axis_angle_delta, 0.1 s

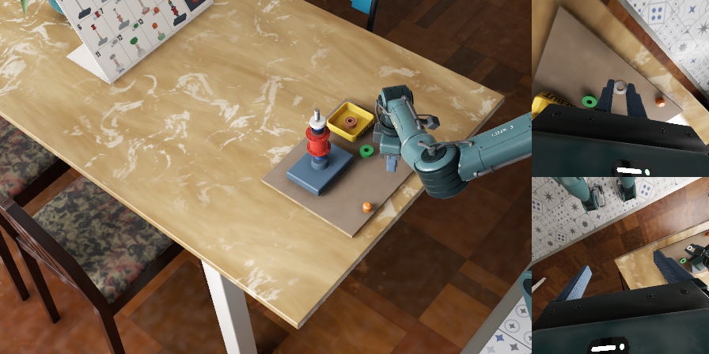R 286 40 364, 0 0 -100, 0 100 0, 110. L 440 361 62, 1 0 -100, -61 79 0, 22. Camera -449 1240 1573, 54 -32 -78, -60 -79 -9

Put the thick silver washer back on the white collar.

right position: 0.0 0.0 0.0
left position: 0.3 0.2 4.8; rotation: -0.38 0.89 0.24 0.3; gripper: 0.0
